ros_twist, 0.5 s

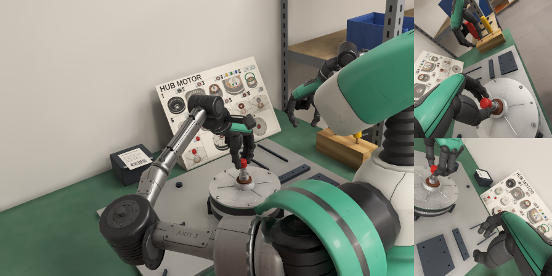R 494 -239 203, 0 -1 -100, 82 57 -1, 34, tips 15 22 124, 24 71 126, 6 71 125, -10 40 66, -21 39 59. L 475 5 182, 0 0 -100, -33 94 0, 16, tips 15 -31 125, 23 -63 125, 6 -62 126, -10 -42 56, -22 -42 51. Base. Camera -269 554 742, 76 -46 -46, -56 -83 -9

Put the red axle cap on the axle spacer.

right_twist: {linear: {x: 0.000, y: 0.000, z: 0.000}, angular: {x: 0.00, y: 0.00, z: 0.00}}
right_gripper: {position: 0.034}
right_thumb: {thumb_x: 0.000, thumb_y: 0.000, thumb_z: 0.000}
right_index: {index_x: 0.000, index_y: 0.000, index_z: 0.000}
right_middle: {middle_x: 0.000, middle_y: 0.000, middle_z: 0.000}
right_ring: {ring_x: 0.000, ring_y: 0.000, ring_z: 0.000}
right_little: {little_x: 0.000, little_y: 0.000, little_z: 0.000}
left_twist: {linear: {x: -0.001, y: -0.005, z: -0.021}, angular: {x: 0.00, y: 0.00, z: 0.00}}
left_gripper: {position: 0.002}
left_thumb: {thumb_x: 0.000, thumb_y: 0.000, thumb_z: 0.000}
left_index: {index_x: 0.000, index_y: 0.000, index_z: 0.000}
left_middle: {middle_x: 0.000, middle_y: 0.000, middle_z: 0.000}
left_ring: {ring_x: 0.000, ring_y: 0.000, ring_z: 0.000}
left_little: {little_x: 0.000, little_y: 0.000, little_z: 0.000}
cmd_vel: {linear: {x: 0.000, y: 0.000}, angular: {z: 0.000}}
